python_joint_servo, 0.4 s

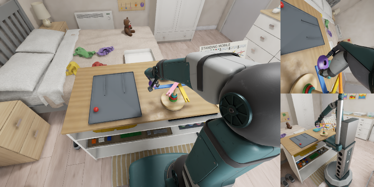R joints -6 -1 129 10 -30, 521 42 1014, 18 -29 -94, 87 49 2, 33, tips 14 12 124, 15 77 125, 7 44 67. Torso joints 577. Base. Head -6 50. Camera 17 165 1525, 64 -6 -77, -10 -100 0
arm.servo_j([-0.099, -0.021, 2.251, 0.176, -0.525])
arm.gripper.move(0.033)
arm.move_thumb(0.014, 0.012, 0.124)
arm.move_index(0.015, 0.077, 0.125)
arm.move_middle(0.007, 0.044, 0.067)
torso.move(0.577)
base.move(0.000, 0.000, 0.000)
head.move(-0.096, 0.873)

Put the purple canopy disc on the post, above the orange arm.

arm.servo_j([0.081, -0.047, 2.105, 0.351, -0.537])
arm.gripper.move(0.019)
arm.move_thumb(0.014, 0.018, 0.124)
arm.move_index(0.016, 0.072, 0.125)
head.move(-0.097, 0.872)
